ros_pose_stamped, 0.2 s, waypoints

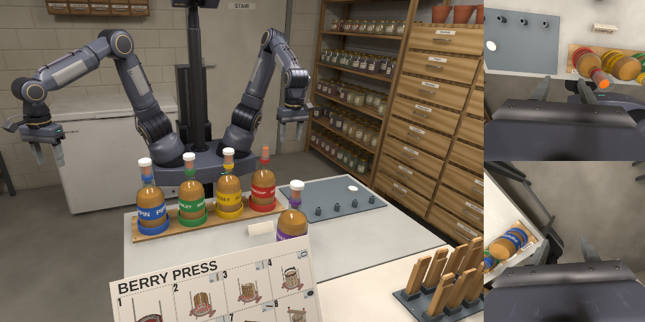R 280 -541 1032, 0 0 -100, -49 -87 0, 60. L 349 270 1039, -1 -1 -100, 0 -100 1, 54. Base. Camera 1269 -270 1447, -84 32 -43, 34 94 2
right_pose: {position: {x: 0.2798, y: -0.5411, z: 1.0320}, orientation: {x: -0.967, y: 0.256, z: 0.002, w: 0.000}}
right_gripper: {position: 0.0603}
left_pose: {position: {x: 0.3490, y: 0.2705, z: 1.0386}, orientation: {x: 1.000, y: -0.001, z: -0.003, w: 0.004}}
left_gripper: {position: 0.0539}
base: {forward: 0.0000, left: 0.0000, turn_left: 0.000}

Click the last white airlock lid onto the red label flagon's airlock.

right_pose: {position: {x: 0.2799, y: -0.5415, z: 1.0316}, orientation: {x: -0.967, y: 0.256, z: 0.002, w: 0.000}}
left_pose: {position: {x: 0.3512, y: 0.3201, z: 1.0182}, orientation: {x: 0.999, y: 0.034, z: 0.001, w: 0.000}}
base: {forward: 0.0000, left: 0.0003, turn_left: 0.000}
